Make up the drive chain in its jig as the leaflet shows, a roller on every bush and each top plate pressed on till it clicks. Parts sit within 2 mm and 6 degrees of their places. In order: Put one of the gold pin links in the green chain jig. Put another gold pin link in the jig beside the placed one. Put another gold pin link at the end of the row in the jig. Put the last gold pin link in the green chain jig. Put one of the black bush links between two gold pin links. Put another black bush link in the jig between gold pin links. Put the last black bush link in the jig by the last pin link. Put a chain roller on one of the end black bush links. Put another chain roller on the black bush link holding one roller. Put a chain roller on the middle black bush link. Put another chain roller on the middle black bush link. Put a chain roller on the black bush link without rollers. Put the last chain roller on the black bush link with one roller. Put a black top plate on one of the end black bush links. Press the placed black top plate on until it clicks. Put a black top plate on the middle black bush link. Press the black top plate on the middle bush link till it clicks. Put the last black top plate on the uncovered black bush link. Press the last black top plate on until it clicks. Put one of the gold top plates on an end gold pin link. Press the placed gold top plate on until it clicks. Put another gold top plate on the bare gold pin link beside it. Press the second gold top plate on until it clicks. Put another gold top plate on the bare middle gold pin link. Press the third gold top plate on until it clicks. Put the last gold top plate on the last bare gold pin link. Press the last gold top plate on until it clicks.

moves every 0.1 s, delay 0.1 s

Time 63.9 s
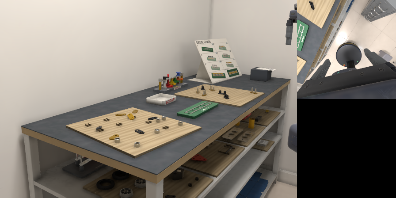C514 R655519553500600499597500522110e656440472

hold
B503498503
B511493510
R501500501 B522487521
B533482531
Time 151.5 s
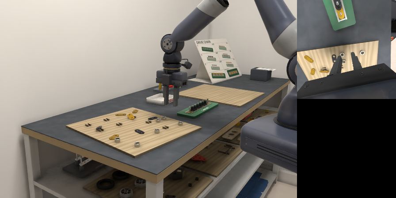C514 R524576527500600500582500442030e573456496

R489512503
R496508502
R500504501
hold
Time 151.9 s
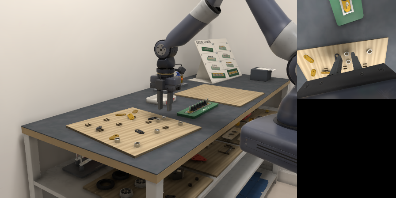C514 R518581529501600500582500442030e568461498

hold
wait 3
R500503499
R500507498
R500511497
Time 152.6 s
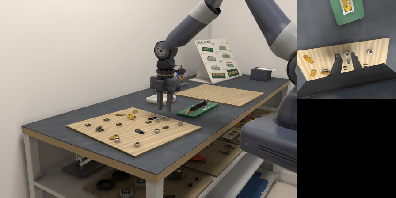C514 R518582529500600500582500442030e567462499

R500514497
R500514498
R501511499
R501507500
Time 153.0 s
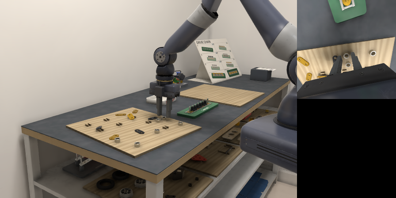C514 R518588528500600500582500442030e564465500

R501503500
R501501500
hold
hold
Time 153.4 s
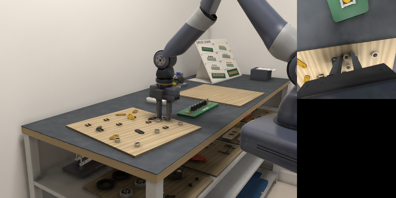C514 R518590528500600500582500442030e563466500

R501499500500500501470
hold
hold
hold
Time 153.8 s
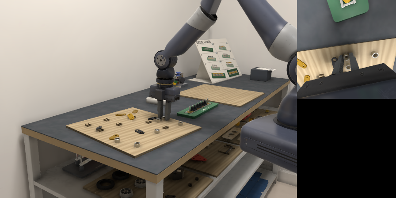C514 R518590528500600500582501442017e563465500

hold
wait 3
R501492500
R502484500
R507476505
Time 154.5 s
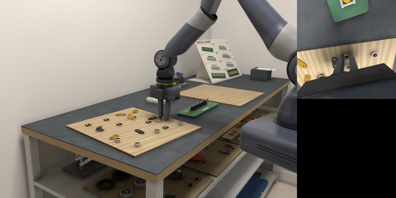C514 R518588528500600500582501442017e565464499

R514472511
R524476523
R534486532500500499500
R540494537
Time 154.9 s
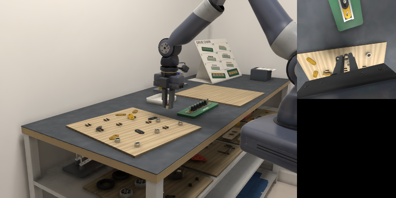C514 R525578535499600500582501442017e574458501

R541498538500500499500
R541499537
R540499537500500499500
R540499537
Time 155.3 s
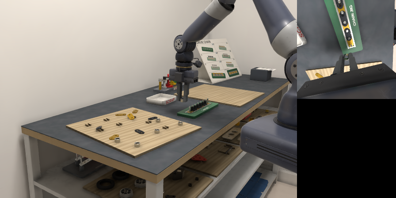C514 R542577552500600499582500442017e582458510

R541500537
R541500537
R539501535501500499500
R533502531
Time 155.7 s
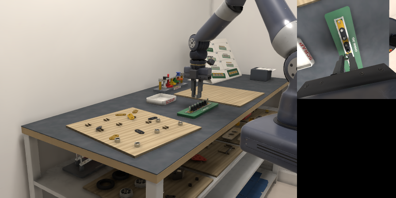C514 R557577567500600499582499442017e588460516

R526504524500500499500
R517506514
R508507507
R502504502
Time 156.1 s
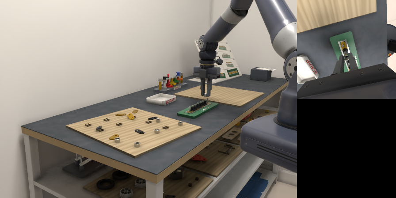C514 R568579579502600499582498442017e593463524

R501501500
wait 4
R500499499
R500499498
hold
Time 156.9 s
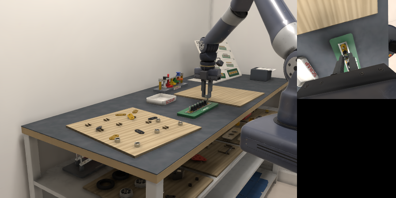C514 R568580579502600499582498442017e593464524

hold
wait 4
R500500500
R498501502
R498503502
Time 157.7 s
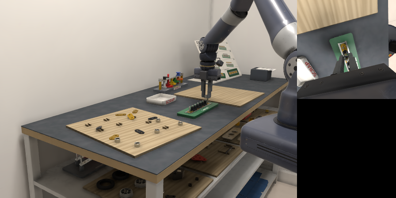C514 R568581579502600499582498442017e593464524

R499504501
R500505500
R501505500
R501505499
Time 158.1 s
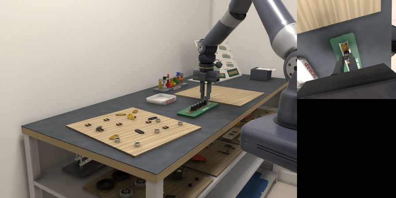C514 R567583580502600499582498442017e592465525

R501505499
R500505499
R501505499
R501505500
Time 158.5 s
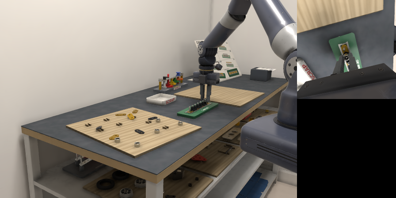C514 R567585579502600499582498442017e591466526

R501505500
R500504500
R500502499
hold
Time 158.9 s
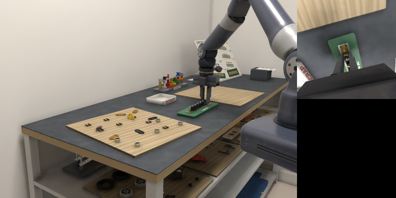C514 R567587580502600499582498442017e591468527

hold
R501500499500500501510
R501500499500500501507
R501499500
hold
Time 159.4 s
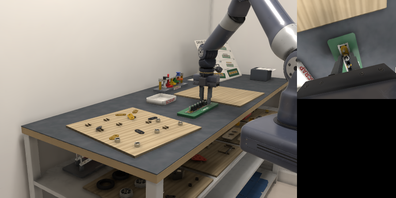C514 R567588579501600499582499442024e591468527

R500496500
R500490499
R499483497
R497479493
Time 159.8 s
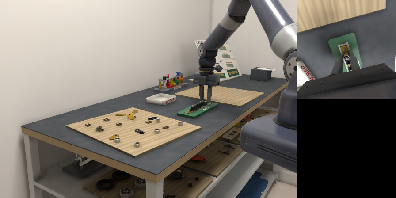C514 R567586580501600499582499442024e592467527

R492481482500500500506
R484486469
R478492460
R475496456
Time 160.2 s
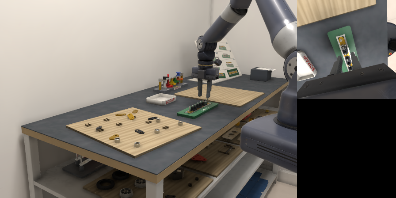C514 R563578572501600500582499442030e591460519

R475499455500501500500
R475500455
R475499455500500501500
R475499455
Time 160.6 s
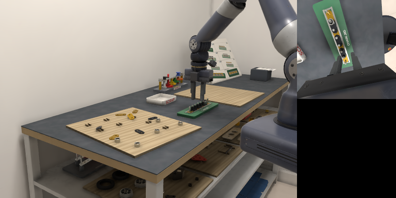C514 R553578552501600500581499442030e586455509

R475500454
R475500454
R476500456
R476501457499500501500
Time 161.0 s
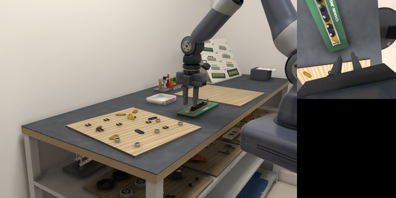C514 R541578530501600501581500442030e580452496

R479505462
R483509468
R489511478
R495510490
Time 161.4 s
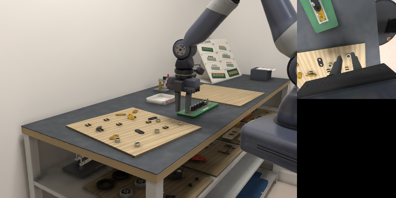C514 R534580515501600500581500442030e576452491

R499507497
hold
hold
R501499500
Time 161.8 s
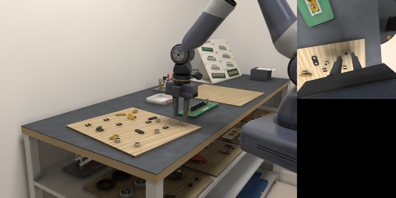C514 R532583512500600500581500442030e573454491

hold
hold
hold
R501500501
hold
hold
R501499500
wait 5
R501504500
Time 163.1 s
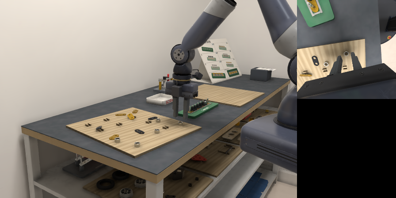C514 R532583513500600500581500442030e573454491

R502509500
R502513500
R501513501
R501510501
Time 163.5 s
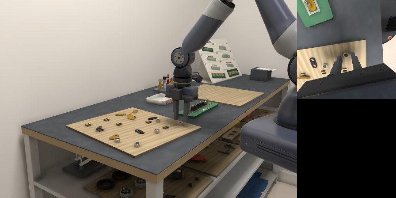C514 R533587513500600500581500442030e570457493

R501505500
R501502500
hold
hold
